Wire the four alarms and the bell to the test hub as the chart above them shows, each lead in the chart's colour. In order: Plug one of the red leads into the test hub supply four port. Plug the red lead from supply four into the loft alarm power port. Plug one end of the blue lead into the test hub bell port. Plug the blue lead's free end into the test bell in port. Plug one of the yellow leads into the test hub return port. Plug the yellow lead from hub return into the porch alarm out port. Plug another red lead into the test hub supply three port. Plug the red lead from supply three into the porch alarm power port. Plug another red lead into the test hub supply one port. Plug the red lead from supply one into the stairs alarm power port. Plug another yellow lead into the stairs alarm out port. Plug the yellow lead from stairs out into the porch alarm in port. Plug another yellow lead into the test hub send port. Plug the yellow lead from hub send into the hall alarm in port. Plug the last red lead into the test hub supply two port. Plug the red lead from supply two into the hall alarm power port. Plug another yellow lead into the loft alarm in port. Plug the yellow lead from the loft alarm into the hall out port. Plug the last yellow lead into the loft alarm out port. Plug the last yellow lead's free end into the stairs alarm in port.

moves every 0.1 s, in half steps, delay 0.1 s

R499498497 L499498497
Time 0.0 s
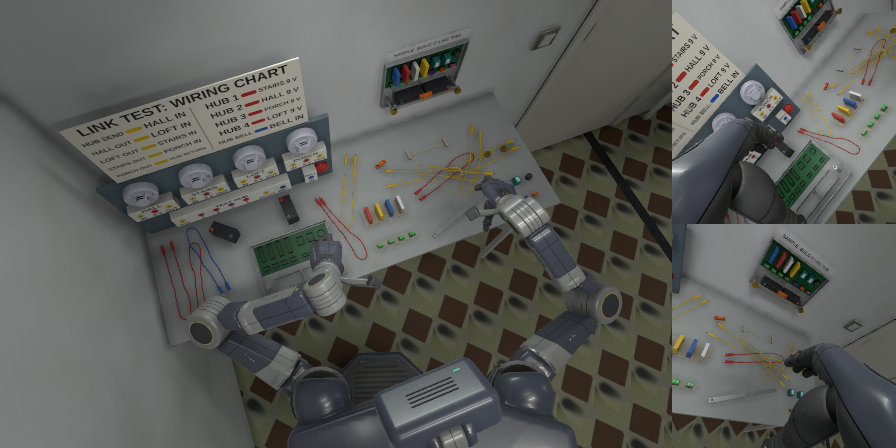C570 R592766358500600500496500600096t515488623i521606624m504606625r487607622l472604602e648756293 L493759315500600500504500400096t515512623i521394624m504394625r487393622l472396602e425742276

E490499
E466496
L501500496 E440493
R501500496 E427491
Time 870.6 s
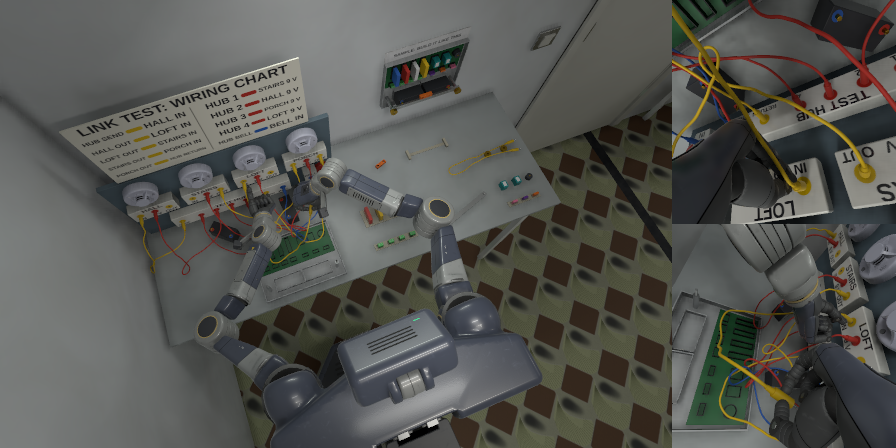C570 R471816378517599499402517504000t519535606i519555608m507545563r490543556l478542551e559770352 L418819395451492587480404480000t508460624i518458622m507455565r490457557l479459552e415786276

hold
Lt507491498i501506498
Lm500500499
Ll500499499
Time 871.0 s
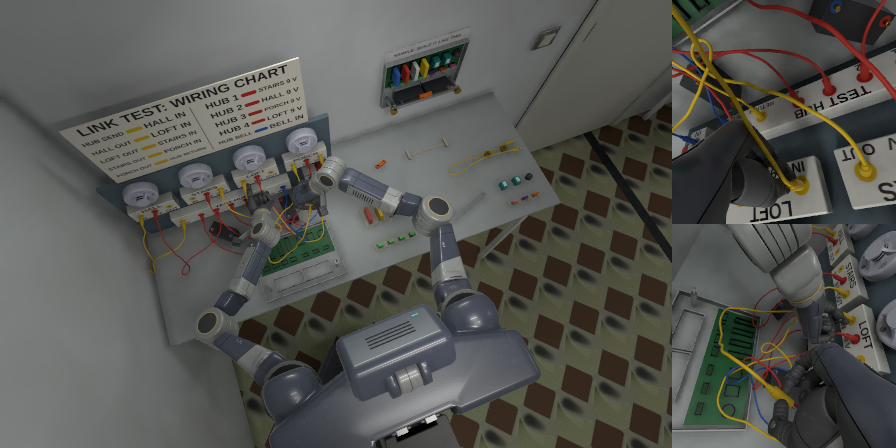C570 R471816379517599499402517504000t520535606i519555608m507545563r490543556l478542551e560770352 L417819397451491587480404480000t509458624i518454624m507455565r490457557l479459552e415785277

Lr500500499
Lt507493498
hold
L495492491
L501494483
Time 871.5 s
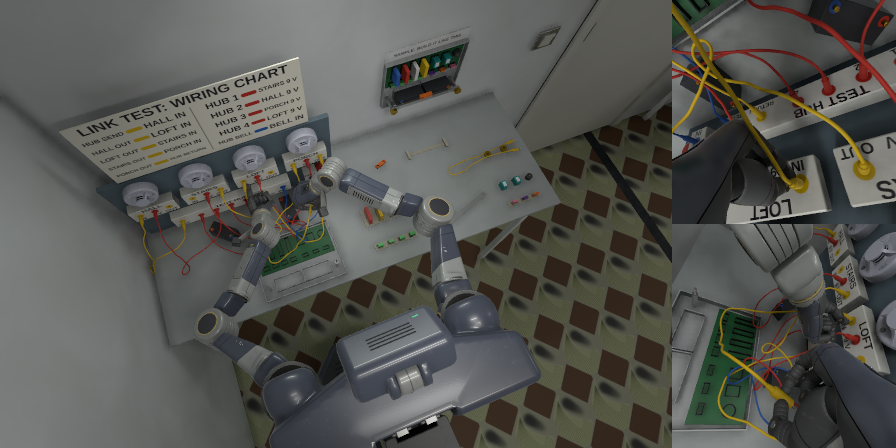C570 R471816378517598499402517504000t520535606i519555608m507545563r490543556l478542551e560770352 L417819397452491587481404480000t509456624i518452625m507455564r490457557l478458551e415786276

L503494482
L502494484
hold
hold
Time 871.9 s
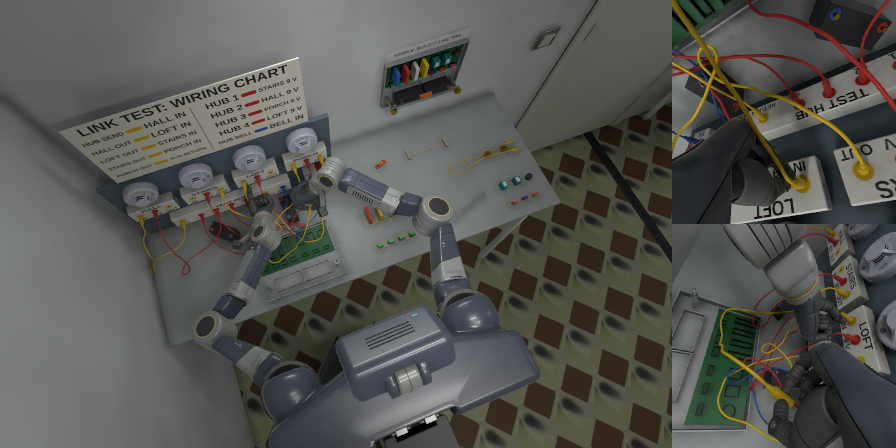C570 R471816378517598499402517504000t520535606i519555608m507545563r490543556l478542551e560770352 L418818394451491587481404479000t509456623i518452625m507455564r490457557l478458551e414786275

L498496495
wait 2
L500496496
L504494495
L509492493
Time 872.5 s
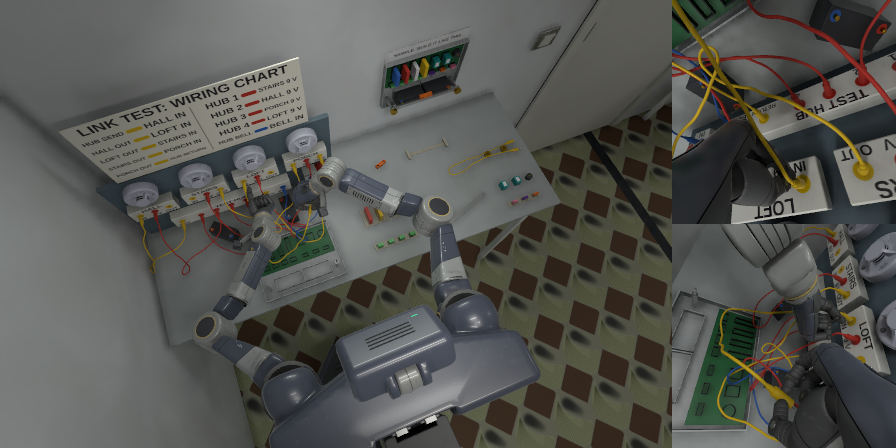C570 R471816378517598499402517504000t520535606i519555608m507545563r490543556l478542551e560770352 L418818394451491587481404479000t509456623i518452625m507455564r490457557l478458551e414786275

L515492491t507495499i501508497
Rt500512494 L515492491t507494499i501508497
L514496493t507493498l500500501
L509498495i500506497
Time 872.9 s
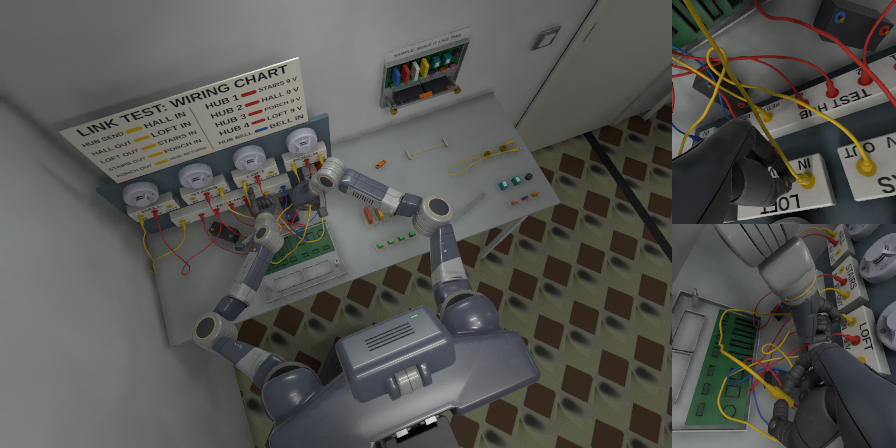C570 R471816378517598499402517504000t519535606i519555608m507545563r490543556l478542551e560770352 L421817393451491587481404479000t509458624i519455624m507455564r490457557l478458551e414787275

Lt506500500i498494502m500501503r500501502l501501502
Lm500501506r500502505l501502504
Lt507492498i500502499m500501504r500501504l501501503
Lt506494499i500502499r500500502
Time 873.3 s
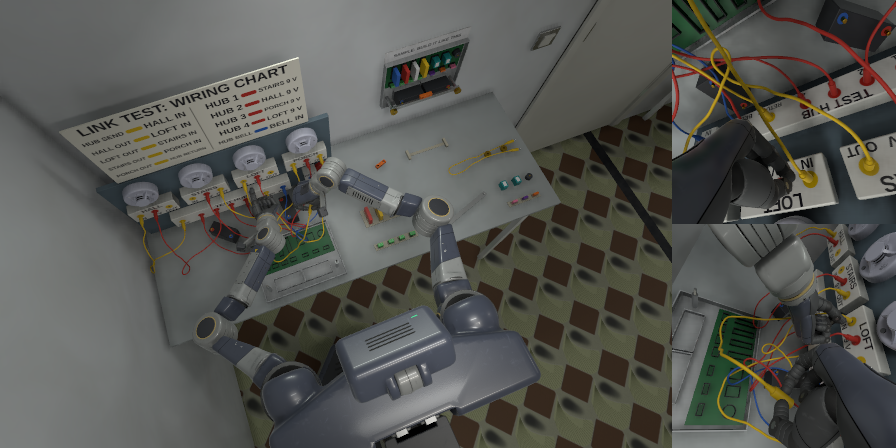C570 R471816378517598499402517504000t519535606i519555608m507545563r490543556l478542551e560770352 L421817393451491587481404479000t509459624i517452625m507456568r490459560l479460555e414787275

Lt506495499i501501500
Lt506496499
Li501500500
Lt505502500i500495501m500500501r500500501l500501501
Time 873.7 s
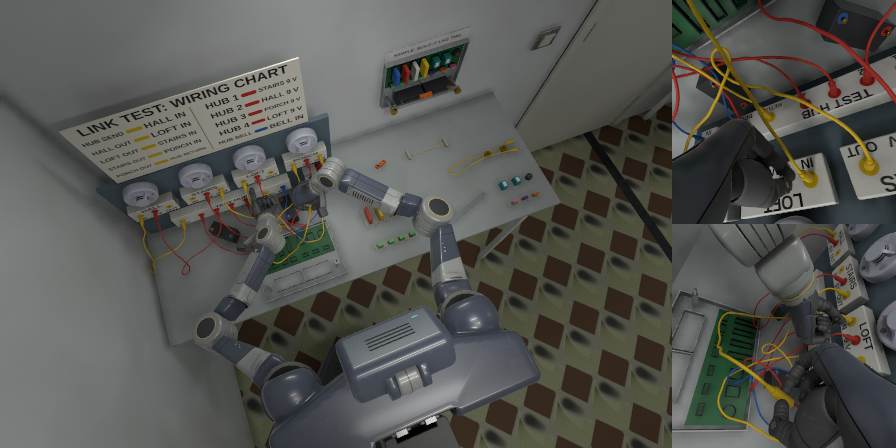C570 R471816378517598499402517504000t519535606i519555608m507545563r490543556l478542551e560770352 L422817393451491587481404479000t509458624i518452625m507456569r490459561l479460555e414787275

Lt505511501i499485502m500500504r500500502l501501503
Lt504517501i498478502m500500505r500499503l500501504
Lt502515500i498483500m500500504r500500502
Li498491499r500500502
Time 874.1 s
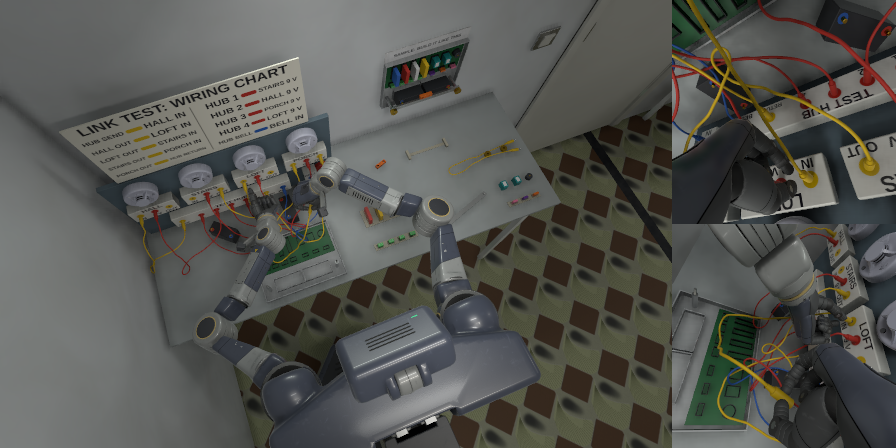C570 R471816378517598499402517504000t519535606i519555608m507545563r490543556l478542551e560770352 L422817393451491587481404479005t514467624i517439626m507457572r490459563l479461558e414787275

Li499498499
Lr500501501
Lr500501501
L504498495t501499501i500501500
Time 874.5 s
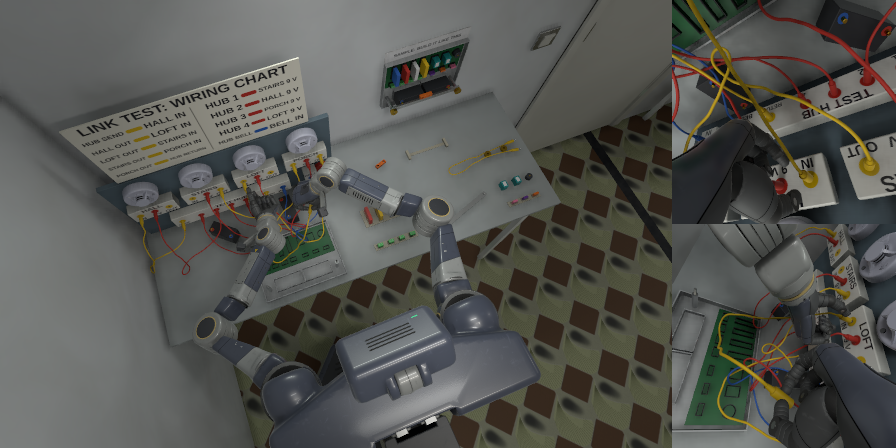C570 R471816378517598499402517504000t519535606i519555608m507545563r490543556l478542551e560770352 L422817393451491587481404479018t514476624i516431625m507456574r490459565l478461559e414787275

L508498492
L510496487i499501500
L512492481498504499500
L515490478494512498500
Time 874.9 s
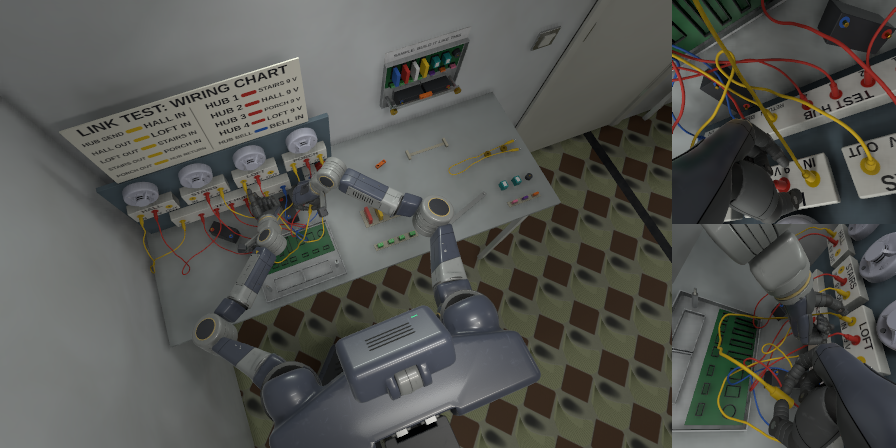C570 R471816378517598499402517504000t519535606i519555608m507545563r490543556l478542551e560770352 L423817390452492587480404480016t515475625i515431626m507456574r490460566l478461559e413787273

L514488477490518498500
L510488480488518497500
L508492486491514496500
L505494493
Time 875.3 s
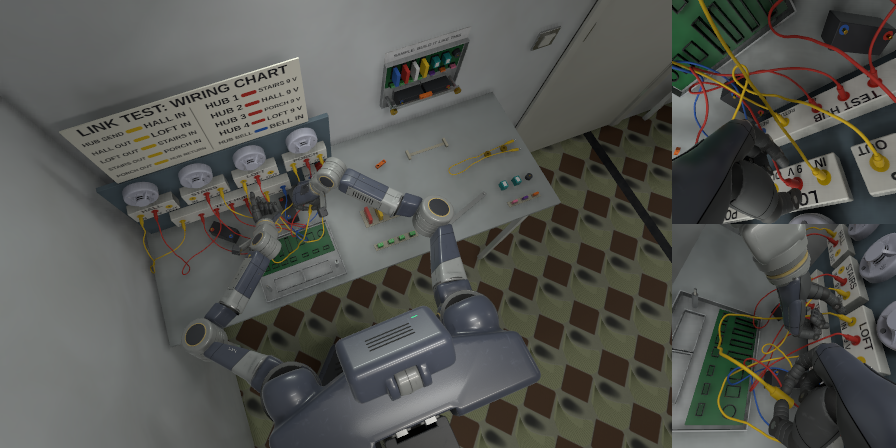C570 R471816378517598499402517504000t519535606i519555608m507545563r490543556l478542551e560770352 L426815387463499593476403490016t515475625i515431625m507456574r490460566l478461559e408781269

hold
hold
L494502500
L483504499
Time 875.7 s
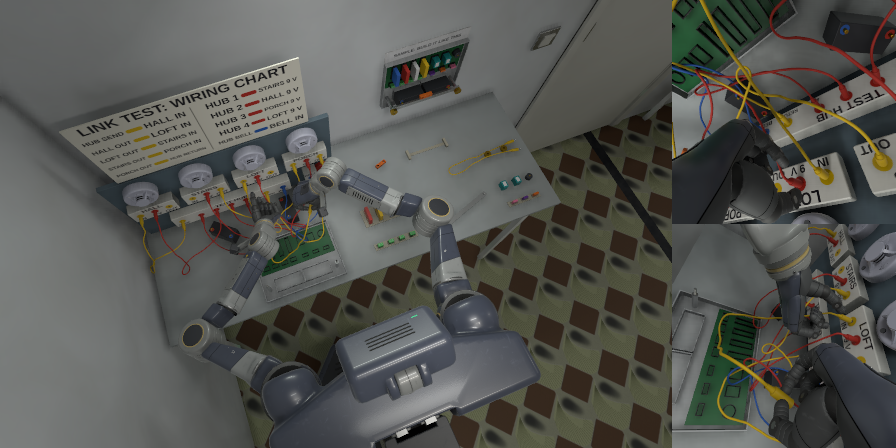C570 R471816378517598499402517504000t519535606i519555608m507545563r490543556l478542551e560770352 L426815387464500593476403490016t515475625i515431626m507456574r490460566l478461559e408780269

L474506505
L470506509
L472506515
L478502517
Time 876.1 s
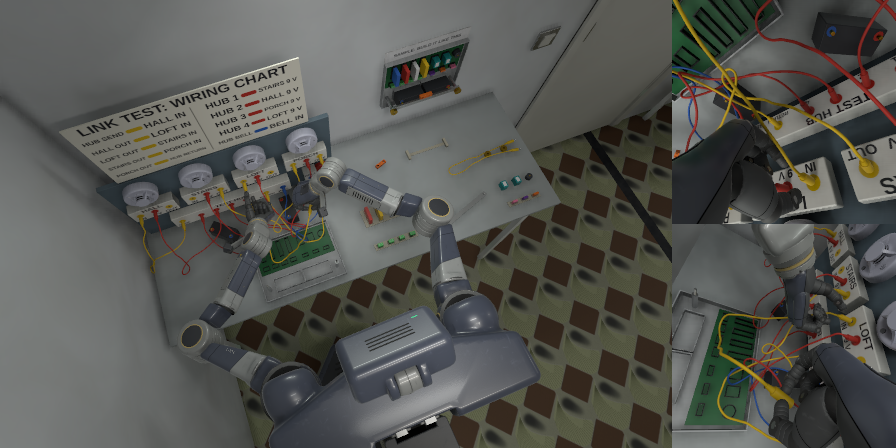C570 R471816378517598499402517504000t519535606i519555608m507545563r490543556l478542551e560770352 L419817389464500593476403490016t515475625i515431625m507456574r490460566l478461559e408779269

L488498514
L496498509
L503498503
hold
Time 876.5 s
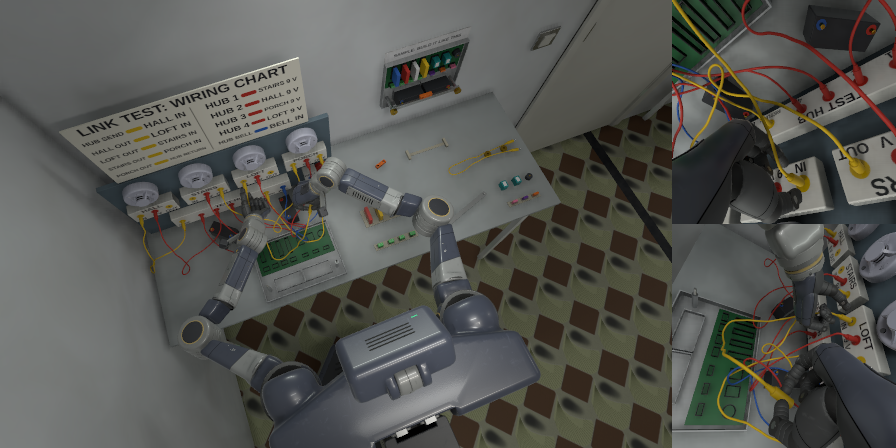C570 R471816378517598499402517504000t519535606i519555608m507545563r490543556l478542551e560770352 L417817392464500593476403490016t515475625i515431625m507456574r490460566l478461559e408778271

hold
L501498498
hold
hold
hold
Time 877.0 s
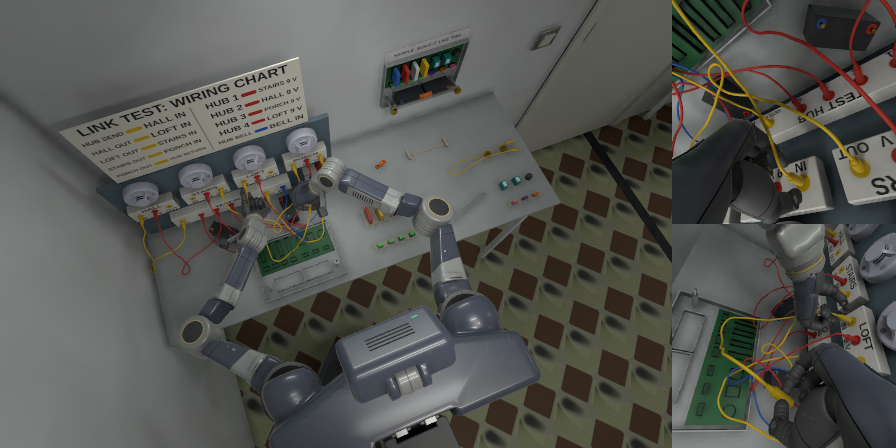C570 R471816378517598499402517504000t519535606i519555608m507545563r490543556l478542551e560770352 L417817392464500593476403490016t515475625i515431625m507456574r490460566l478461559e408778271

hold
hold
hold
hold
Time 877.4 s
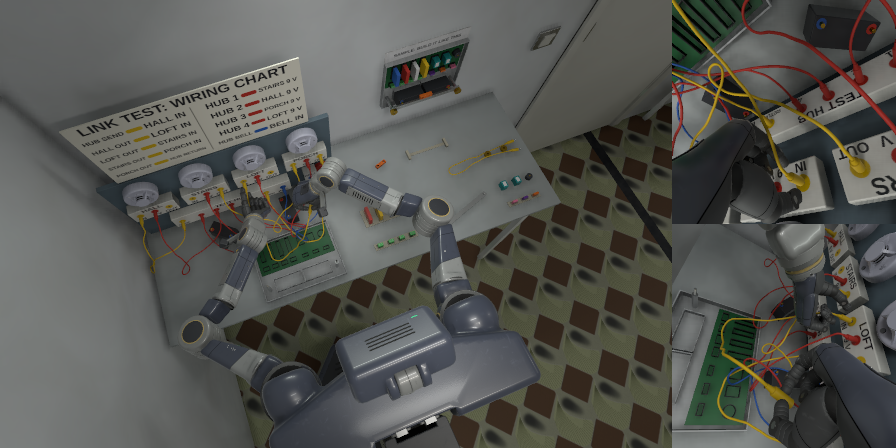C570 R471816378517598499402517504000t519535606i519555608m507545563r490543556l478542551e560770352 L417817392464500593476403490016t515475625i515431625m507456574r490460566l478461559e408778271

hold
L503500499t500494500i500506500
L504502500
Lt500494500i501506500
Lt500494500i501506500
L503498499t500494500i501506500
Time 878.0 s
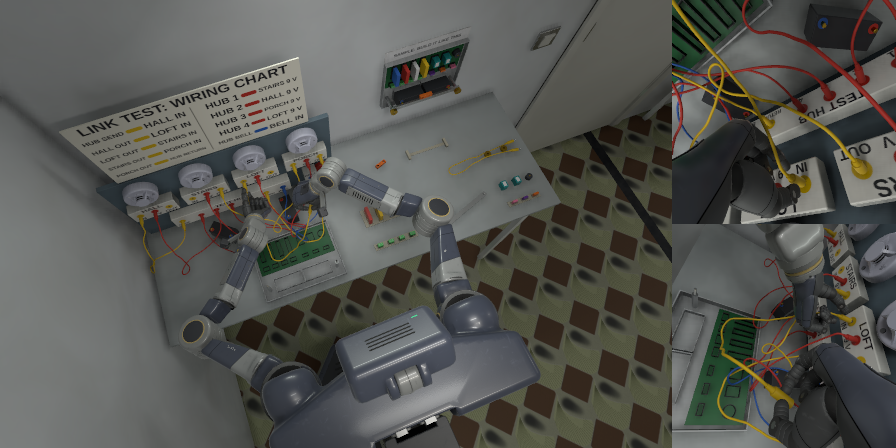C570 R471816378517598499402517504000t519535606i519555608m507545563r490543556l478542551e560770352 L417817392464500593476403490006t515468625i516438626m507456574r490460566l478461559e408778271

Lt500494500i501506500
Lt500494500i501506500
Lt500494500i501506500
Lt500495499i500504499
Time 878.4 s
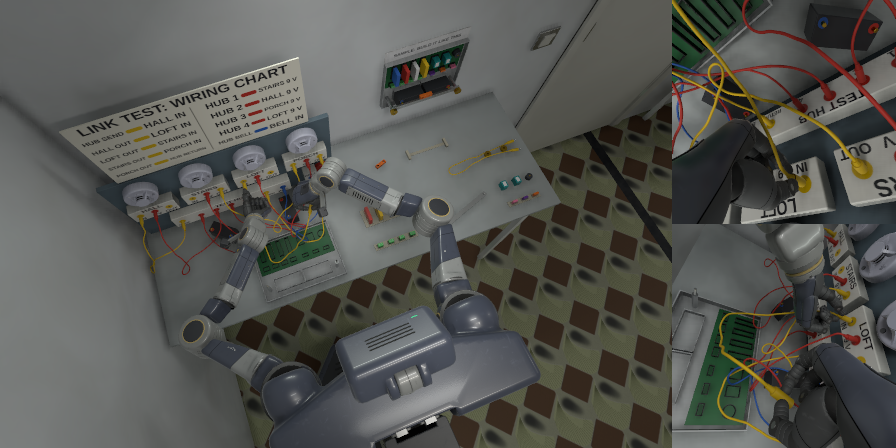C570 R471816378517598499402517504000t519535606i519555608m507545563r490543556l478542551e560770352 L418817392464500593476403490000t515462626i517444627m507456574r490460566l478461559e408778271

Lt500490497i501510497m500500499r500500499l501500499
Lt501487496i502512496m500500497r500500497l501500497
Li502512496
Lt501488496m500500497r500500497
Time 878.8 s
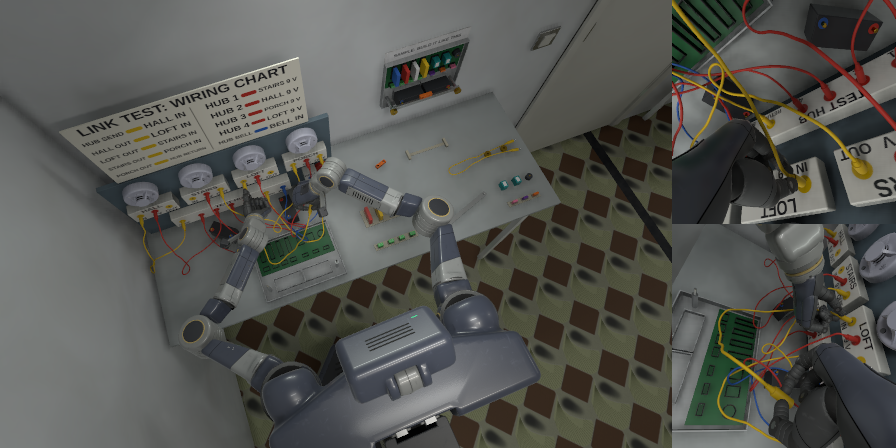C570 R471816378517598499402517504000t519535606i519555608m507545563r490543556l478542551e560770352 L418817392464500593476403490000t515461625i517444626m507456572r490460564l479461558e408778271

Lm500500497r500500497l501500498
hold
Lm500500497r500500497l501499498
L501498498498498499500m500500497l500500498
L502496501498496499500
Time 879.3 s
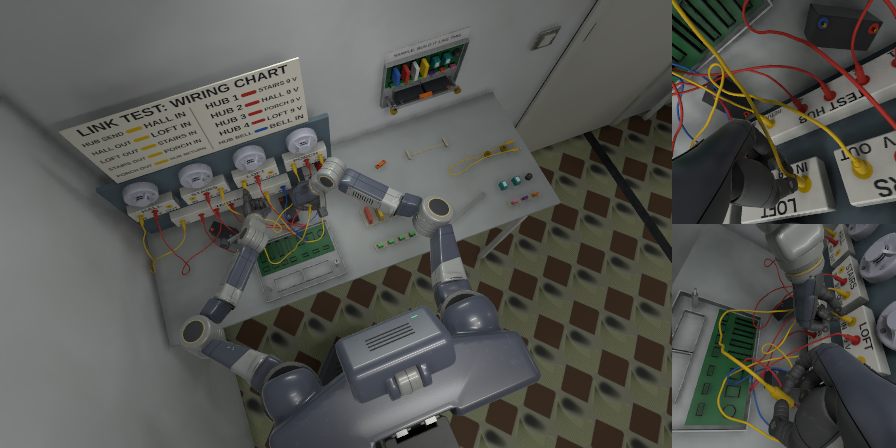C570 R471816378517598499402517504000t519535606i519555608m507545563r490543556l478542551e560770352 L417817392464500593476403490000t515461625i516445626m507456568r490460560l479460555e408778272

L502494501498494499500m500500497r500499498l500499498
L503494499498494499500
L502496501498494499500
hold
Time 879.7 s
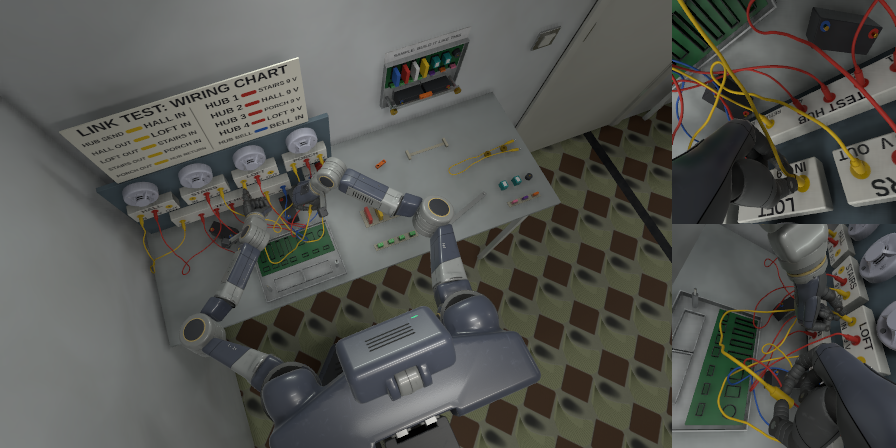C570 R471816378517598499402517504000t519535606i519555608m507545563r490543556l478542551e560770352 L417817392460502591475404491000t515461625i516445626m507456564r490459558l479459552e409778273

Lm500499499r499499499l500499499
hold
hold
L499498502
L498498504
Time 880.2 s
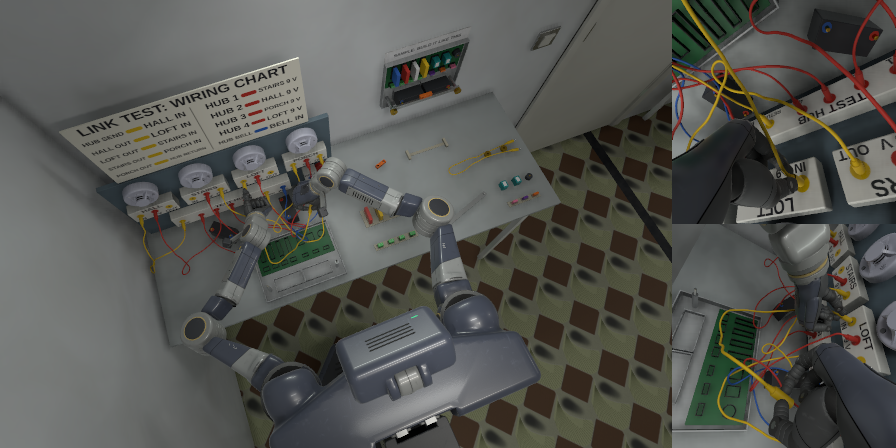C570 R471816378517598499402517504000t519535606i519555608m507545563r490543556l478542551e560770352 L417817392459502591475404491000t515461625i516445626m507455563r490458557l478458552e409778273

L498496510
L496496516
L492496518
L492496520
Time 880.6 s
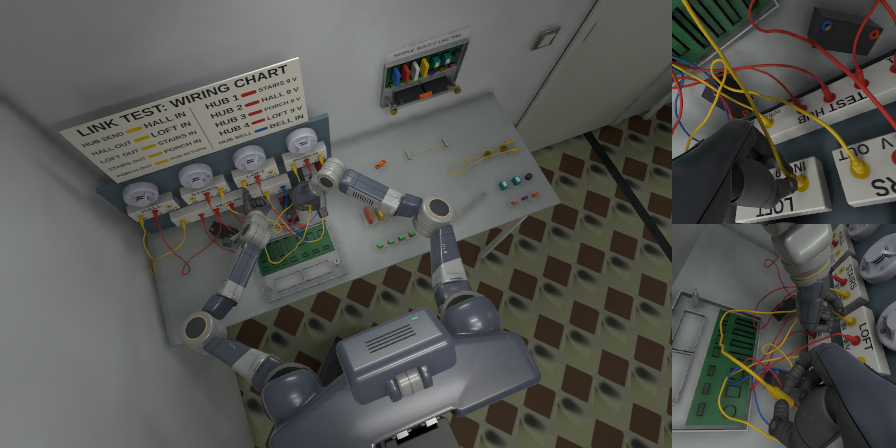C570 R471816378517598499402517504000t519535606i519555608m507545563r490543556l478542551e560770352 L417817393459503591475404491000t515461625i516445626m507455563r490458557l478458552e410777274

L492496520
L489496521
hold
hold
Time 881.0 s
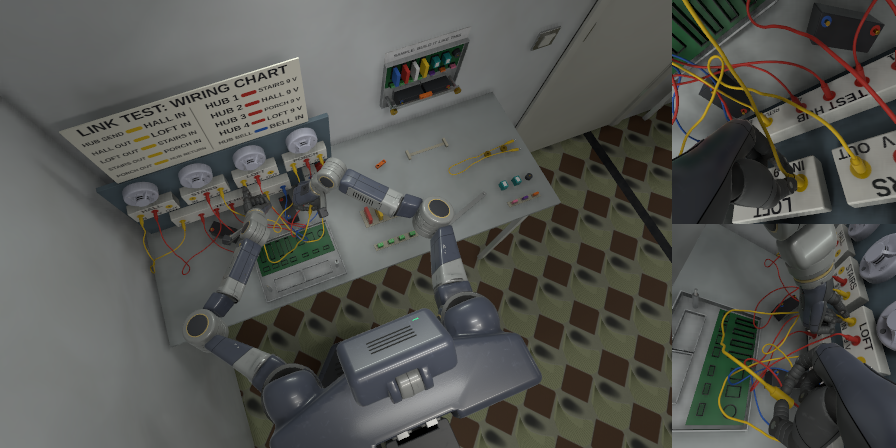C570 R471816378517599499402517504000t519535606i519555608m507545563r490543556l478542551e559770352 L417817394459503591475404492000t515461625i516444626m507455563r490458557l478458552e411777276

hold
hold
L496496505
Rt499511494i502487491 L499496497
L500496496
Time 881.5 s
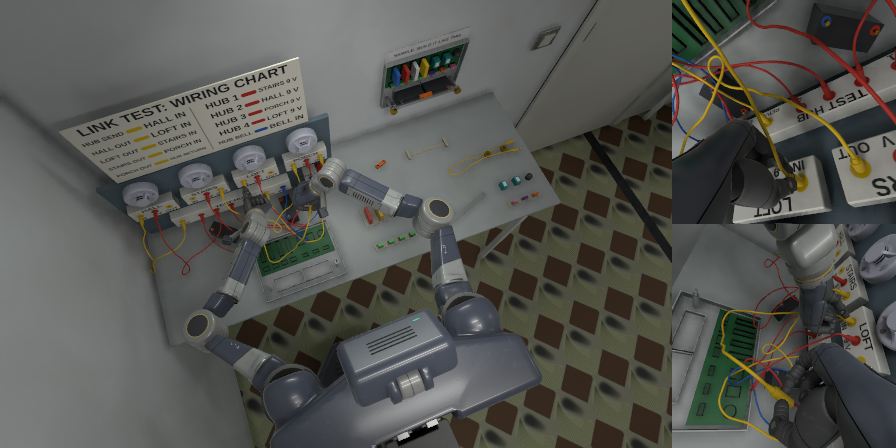C570 R471816378517598499402517504000t519535606i519555608m507545563r490543556l478542551e559770352 L417817394459503591475404491000t514461625i516444626m507455563r490458557l478458552e410777275

L500496494
hold
hold
hold
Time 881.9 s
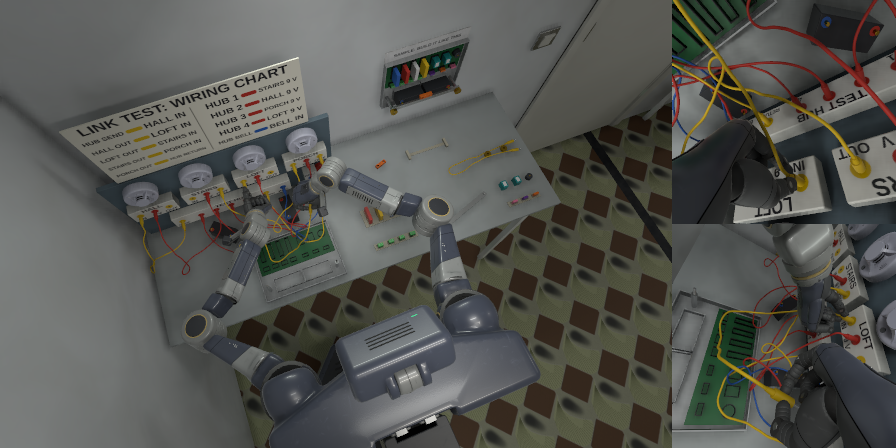C570 R471816378517598499402517504000t517535606i520555608m507545563r490543556l478542551e560770352 L417817394459502591475404491000t514461625i516444626m507455563r490458557l478458552e410777274

hold
hold
hold
hold
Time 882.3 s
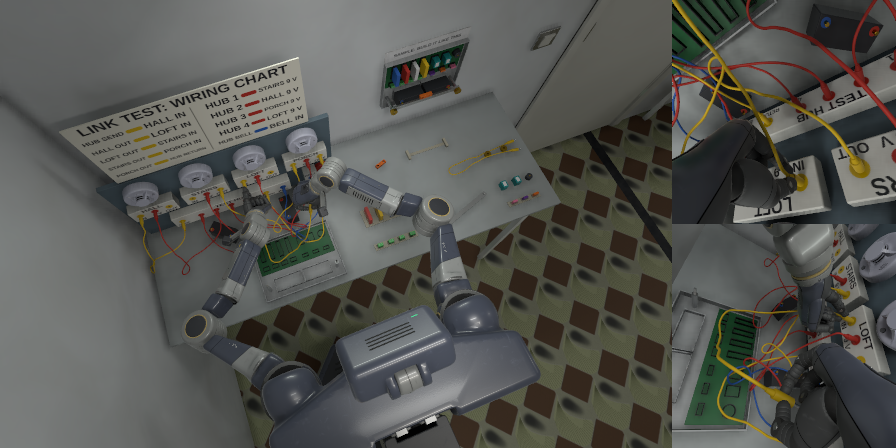C570 R471816378517598499402517504000t517535606i520555608m507545563r490543556l478542551e560770352 L417817394459502591475404491000t514461625i516444626m507455563r490458557l478458552e410777274

Rt503511494
hold
hold
hold
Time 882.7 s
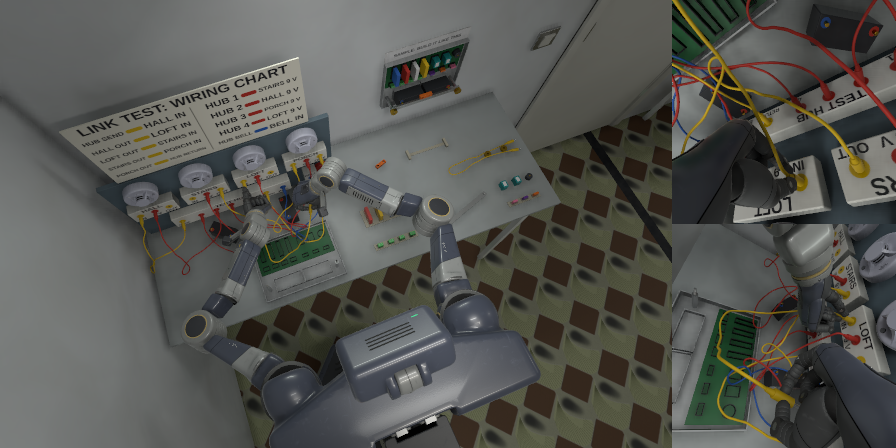C570 R471816378517598499402517504000t518535606i520555608m507545563r490543556l478542551e560770352 L417817394459502591475404491000t514461625i516444626m507455563r490458557l478458552e410777274

Lr500499500
Lt501493497i501508497m500500502r500500501l500501501
Lt501504499i500498499m500501505r500500503
Lt501512500i499490499m500501509r500502507l501501504
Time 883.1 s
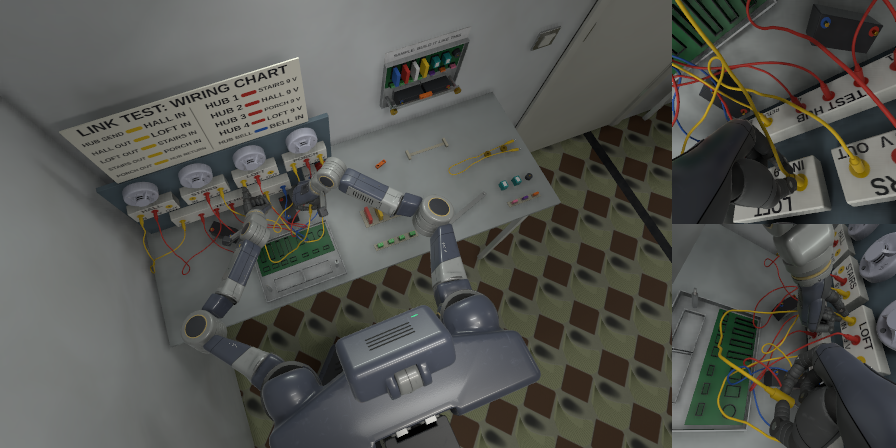C570 R471816378517598499402517504000t518535606i520555608m507545563r490543556l478542551e560770352 L417817394459502591475404491000t514461625i516443626m507455564r490458557l478459552e410777274

Lt501514500i499488499r500502507l501502507
Lt500511500i499489499m499500505r500501505
Li500495500
Lt500501500i500499500m500500502r500500502
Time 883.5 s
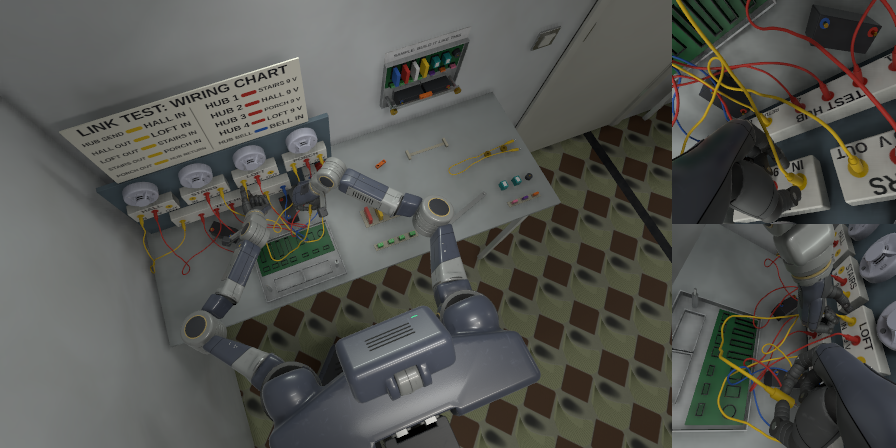C570 R471816378517598499402517504000t518535606i520555608m507545563r490543556l478542551e560770352 L417816393459502591475404491014t515474624i515433625m507456573r490460565l479461558e410777274

Lm500500501
R503494499502494501500 L506498492r500500501
R503490497502484501500 L511496485
R504484495502468501500 L519494471
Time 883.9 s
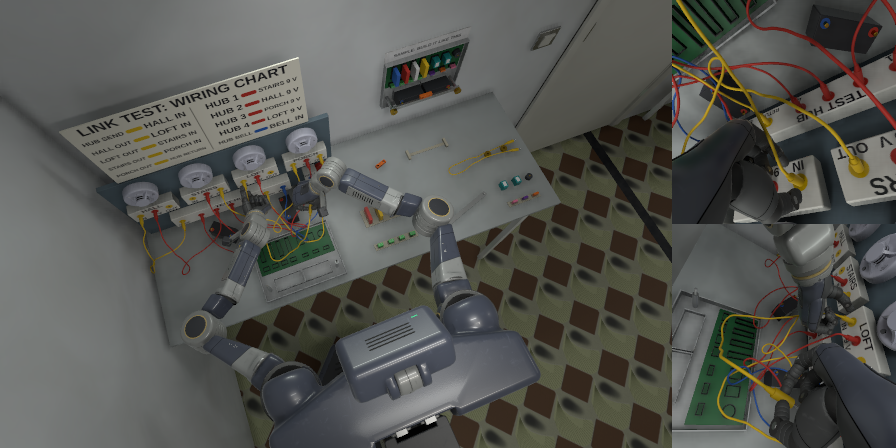C570 R471816378517599500401517501000t518535606i520555608m507545563r490543556l478542551e560770352 L417816393459502591475404491016t515475624i515431625m506456574r490460566l479461559e409778273

R504478495502456501500 L526492457
R503478497502460501500 L535486447
R502484496502472501500 L542480440
R503492497502486501500 L551474434499502502500
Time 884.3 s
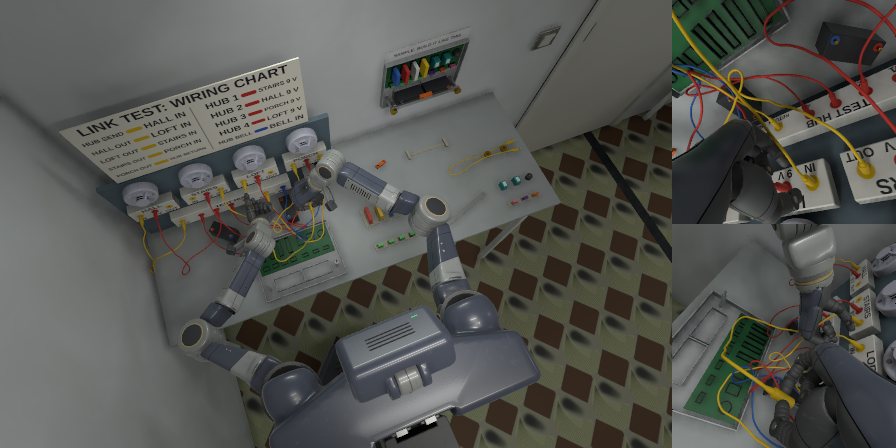C570 R471812378516599506405517474000t518535606i520555608m507545563r490543556l478542551e556768352 L423814383459502591475404491016t515475624i515431625m506456574r490460566l479461559e407780266

L558470433500506500500
L566468434502508501500
L572468435502510501500
L576468436502512501500
